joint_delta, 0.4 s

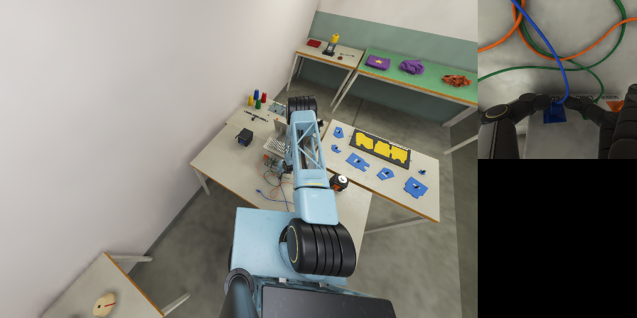R joints -1 81 -10 104 -20 -31 -46, 678 -79 45, 41 0 -91, 36 92 16, 21, tips 0 -24 158, 30 125 157, 0 21 160, -30 120 161. Torso joints 874. Base. Camera 9 210 1211, 53 5 -85, 9 -100 0

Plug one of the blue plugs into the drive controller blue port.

R500500500500500500500486t500507500i500499500m500492501r500505495 B500500500
